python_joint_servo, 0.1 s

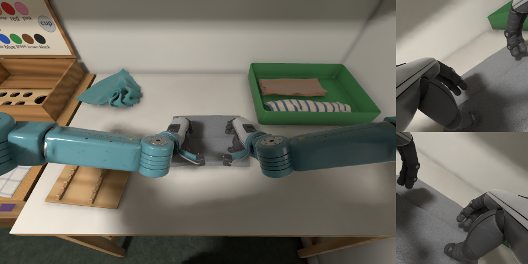R joints 87 38 -114 117 5 -65 115, 521 -102 32, 27 21 -94, 96 0 27, 44, tips 15 17 125, 21 76 126, 4 76 126. L joints 80 27 -104 111 7 -72 109, 522 31 32, 27 -21 -94, -96 0 -27, 44, tips 15 -18 124, 21 -76 125, 4 -76 125. Torso joints 252. Base. Head 0 52. Camera 166 0 520, 62 0 -78, 0 -100 0
right.servo_j([1.524, 0.668, -1.991, 2.043, 0.095, -1.127, 2.009])
right.gripper.move(0.044)
right.move_thumb(0.015, 0.017, 0.125)
right.move_index(0.021, 0.076, 0.126)
right.move_middle(0.004, 0.076, 0.126)
left.servo_j([1.388, 0.473, -1.820, 1.938, 0.127, -1.254, 1.903])
left.gripper.move(0.044)
left.move_thumb(0.015, -0.018, 0.124)
left.move_index(0.021, -0.076, 0.125)
left.move_middle(0.004, -0.076, 0.125)
torso.move(0.252)
base.move(0.000, 0.000, 0.000)
head.move(0.000, 0.901)

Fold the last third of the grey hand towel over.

right.servo_j([1.527, 0.660, -1.981, 2.004, 0.110, -1.095, 1.996])
right.move_thumb(0.016, 0.017, 0.125)
right.move_middle(0.004, 0.077, 0.126)
left.servo_j([1.392, 0.468, -1.810, 1.900, 0.140, -1.221, 1.889])
